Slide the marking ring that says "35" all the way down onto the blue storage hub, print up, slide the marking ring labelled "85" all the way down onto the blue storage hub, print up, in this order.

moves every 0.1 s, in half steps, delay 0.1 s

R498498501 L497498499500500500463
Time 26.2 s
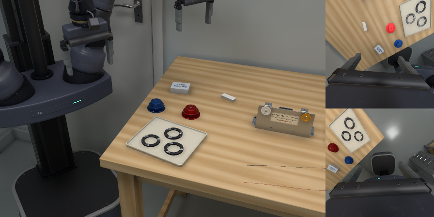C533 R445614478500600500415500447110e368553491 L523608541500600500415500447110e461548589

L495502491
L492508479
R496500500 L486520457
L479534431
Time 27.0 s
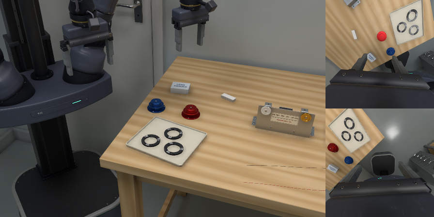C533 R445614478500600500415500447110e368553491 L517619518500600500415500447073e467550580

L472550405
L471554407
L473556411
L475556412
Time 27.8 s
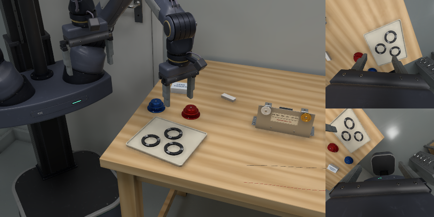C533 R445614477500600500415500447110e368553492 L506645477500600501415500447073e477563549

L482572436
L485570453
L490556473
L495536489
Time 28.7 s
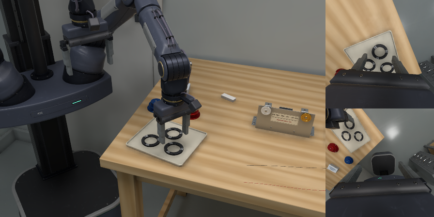C533 R445614477500600500415500447110e368553492 L503665464500600500415500447073e479577532

hold
hold
L497496502
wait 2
L498500501
L499512503
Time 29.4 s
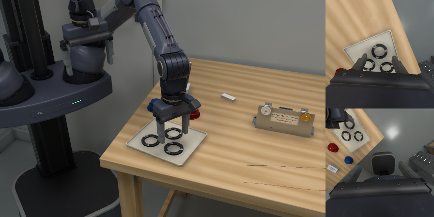C533 R445614477500600500415500447110e368553492 L503665464500600500415500447073e478577532

L501526502
L500538500
L498544501
L499536503
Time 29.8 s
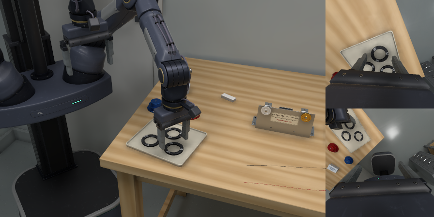C533 R445614477500600500415500447110e368553492 L503673464500600500415500447073e480580530

L499522503
L498508501
hold
hold
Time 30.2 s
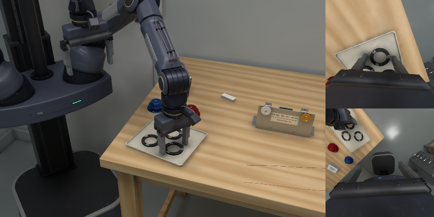C533 R445614477500600500415500447110e368553492 L503676464500600500415500447073e480581530

L497498502500500500478
hold
hold
hold
hold
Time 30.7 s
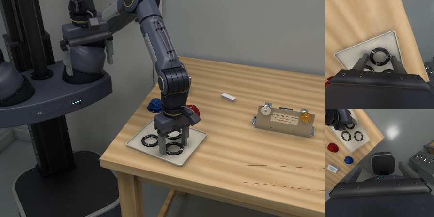C533 R445614477500600500415500447110e368553492 L503676464500600500415500447059e480581530

hold
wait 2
L498484501
L497468507
L492454529
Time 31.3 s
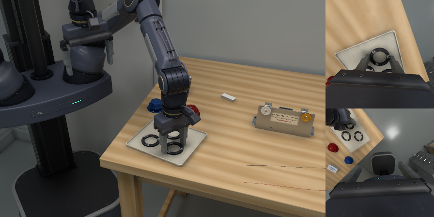C533 R445614477500600500415500447110e368553492 L503675464500600500415500447059e480581530

L485450556
L482454581
L478466598
L477476603
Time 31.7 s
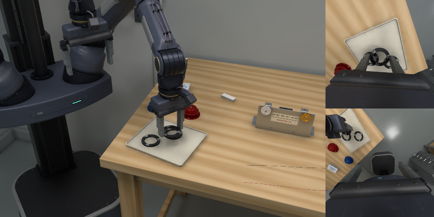C533 R445613477500600500415500447110e368553492 L500665475500600500415500447059e478569541

L475484605e491454581
L476490602
L475494605
L475500605
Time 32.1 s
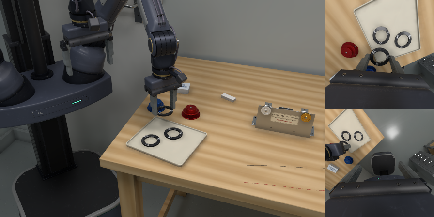C533 R445614477500600500415500447110e368553492 L495662498500600500415500447059e475558559

L476506602
L480514585
L484522566
L490524537
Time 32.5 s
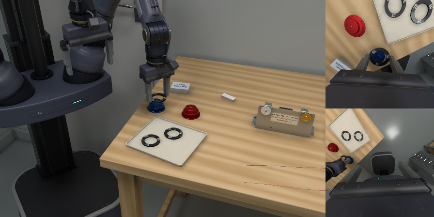C533 R445613478500600500415500447110e368553491 L491663519500600500415500447059e470552573

L495522515
hold
L497502499
hold
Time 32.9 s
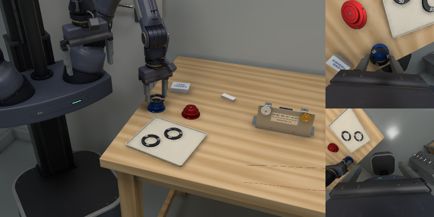C533 R445614477500600500415500447110e368553491 L490668524500600500415500447059e470552574

hold
L497502502
L497506502
L497510502
L498510501
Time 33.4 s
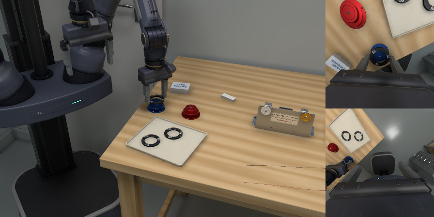C533 R445614477500600500415500447110e368553492 L489669524500600500415500447059e471552573

L498510501
L498510501
L498510501
L497510499
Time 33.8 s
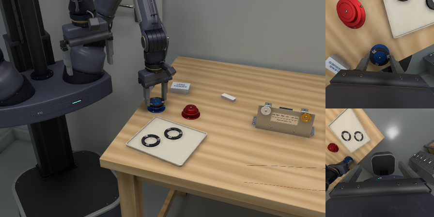C533 R445614477500600500415500447110e368553491 L489672524500600500415500447059e472553572

hold
L498500501
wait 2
L498500501500500500514
hold
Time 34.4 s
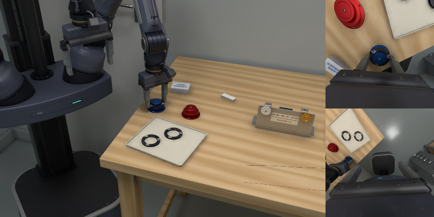C533 R445614477500600500415500447110e368553491 L489673524500600500415500447059e473554571

hold
hold
hold
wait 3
L498486501499496498500
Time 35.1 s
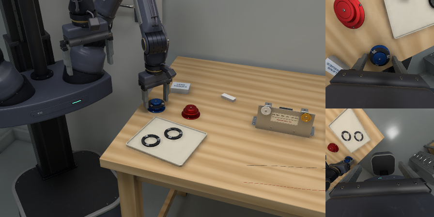C533 R445614477500600500415500447110e368553491 L489673524500600500415500447073e473554571

L497472495499490498500
L495466473500484500500
L494466445500482500500
L492472418500482500500
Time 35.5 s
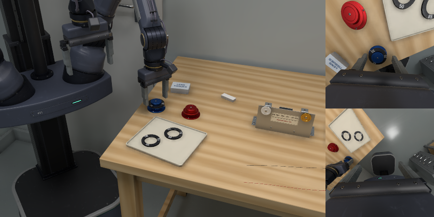C533 R445613478500600500415500447110e368553492 L489667520500600500420500440073e471552572

L489482406500482500500
L489488399500480500500
L489494399500480500500
L489498401500482500500
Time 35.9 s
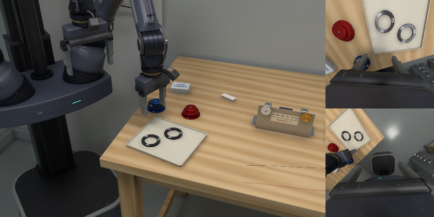C533 R445614477500600500415500447110e368553492 L487664499500600500430500429073e472555560

L490502403500482500500
L491508416499482498500
L493514434497482499500
L496514458497484499500
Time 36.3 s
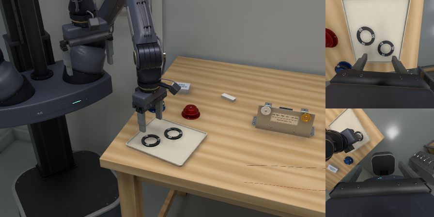C533 R445614477500600500415500447110e368553492 L485665479500600501441501420073e471562544

L498514478499488498500
hold
hold
L498498501498500501500
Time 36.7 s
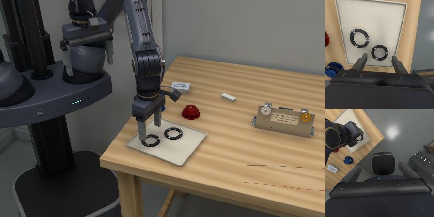C533 R445614477500600500415500447110e368553492 L485668474500600500447500415073e470565538

hold
L498500501500500500500
hold
L498508501
L498518501
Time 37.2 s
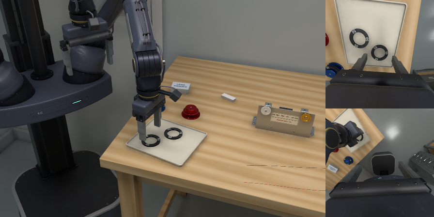C533 R445614477500600500415500447110e368553492 L485668474500600500447500415073e471566538

L499530503
L501532502
L500526500
L498518501
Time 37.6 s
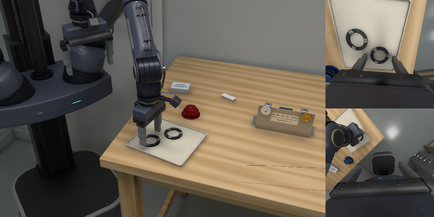C533 R445614477500600500415500447110e368553492 L485674474500600500447500415073e472568536

hold
hold
L498498501500500500479
hold
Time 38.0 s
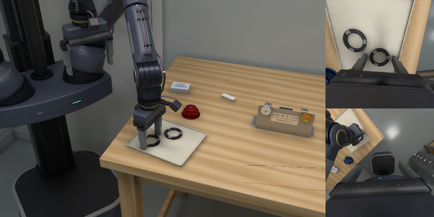C533 R445614477500600500415500447110e368553492 L485676474500600500447500415073e472569535

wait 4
L498498501500500500492
hold
hold
L498484501
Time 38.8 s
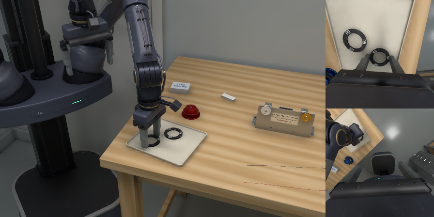C533 R445614477500600500415500447110e368553492 L485676474500600500447500415059e472569534

L500468507
L500452531
L502446557
L506452583
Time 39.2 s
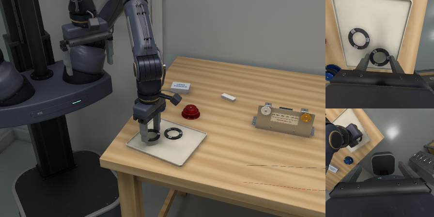C533 R445614477500600500415500447110e368553492 L485670477500600500447500415059e471565539

L507466599e502460583
L507478604
L508486608
L508496605
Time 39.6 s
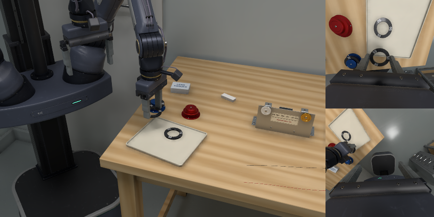C533 R445614478500600500415500447110e368553492 L487662500500600500447500415059e470554562

L506502602
L505514588
L503522571
L502524538
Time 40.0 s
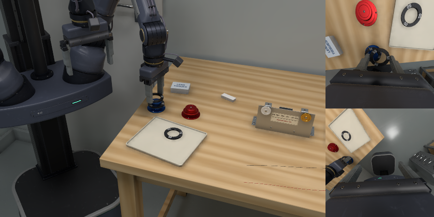C533 R445613478500600500415500447110e368553491 L489663519500600500447500415059e468551572

L499522514
L498512501
hold
hold
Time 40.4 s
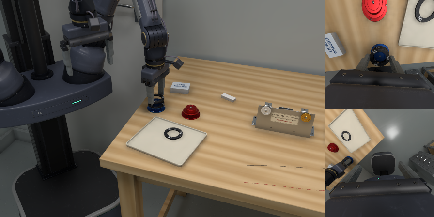C533 R445614477500600500415500447110e368553491 L490668524500600500447500415059e469551572

hold
L497502499
L497508499
L497510499
L498510501
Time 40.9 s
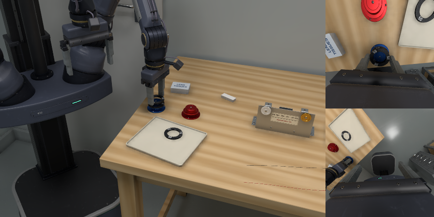C533 R445614477500600500415500447110e368553492 L490669524500600500447500415059e469552572

L498510501
L497508499
L498504501
hold
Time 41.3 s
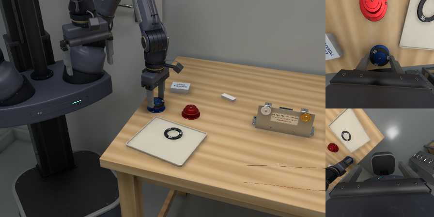C533 R445614477500600500415500447110e368553492 L490672524500600500447500415059e470552570

hold
L498500501500500500514
hold
hold
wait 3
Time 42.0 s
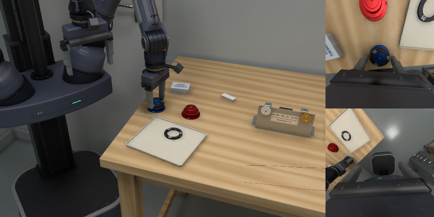C533 R445614477500600500415500447110e368553491 L490672524500600500447500415073e470553570

L498492501
L497480502
L497462499
L497440499
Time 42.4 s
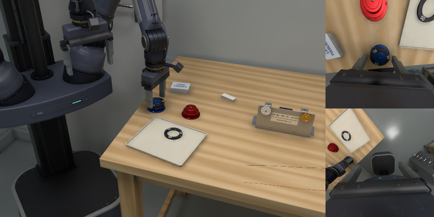C533 R445614477500600500415500447110e368553492 L490670524500600500447500415073e470552571

L497422499
L498410501
L498418501
L498432501
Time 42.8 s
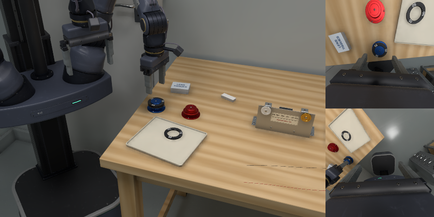C533 R445614478500600500415500447110e368553492 L489654524500600500447500415073e463548581

L497450499500500500500
L497466499
L498482501
hold
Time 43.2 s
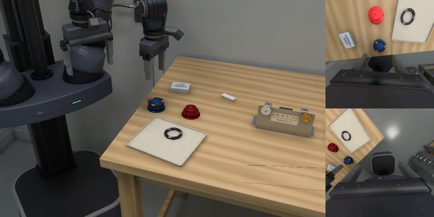C533 R445614477500600500415500447110e368553491 L489642524500600500447500415073e459547586

hold
hold
hold
hold
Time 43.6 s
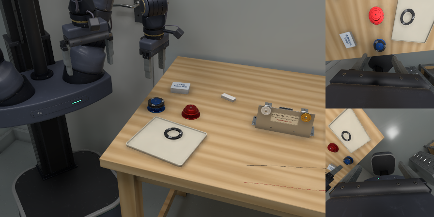C533 R445614477500600500415500447110e368553491 L489642524500600500447500415073e459547587

hold
hold
hold
hold
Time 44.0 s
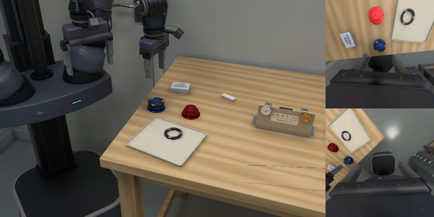C533 R445614477500600500415500447110e368553491 L489642524500600500447500415073e459547586

done
